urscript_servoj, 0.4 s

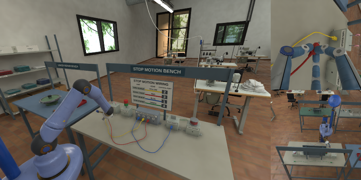R joints 24 39 14 113 -94 -34 99, 603 51 951, 50 57 -65, 86 -32 39, 8, tips 0 -15 144, 4 2 140, -13 8 145. Torso joints 581. Base. Camera -165 -641 1604, 83 41 -37, 42 -91 -5
servoj([0.4106, 0.6886, 0.2390, 1.9651, -1.6431, -0.5945, 1.7258])
rq_move(241)
set_thumb([0.000, -0.015, 0.144])
set_index([0.004, 0.002, 0.140])
set_middle([-0.013, 0.008, 0.145])
set_torso([0.581])
set_base([0.000, 0.000, 0.0000])

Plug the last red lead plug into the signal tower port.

servoj([0.4624, 0.6852, 0.2623, 2.0192, -1.2356, -0.5005, 1.5101])
rq_move(255)
set_thumb([-0.001, 0.004, 0.133])
set_index([0.002, 0.001, 0.140])
set_middle([0.006, -0.013, 0.128])
set_base([0.000, 0.000, 0.0001])
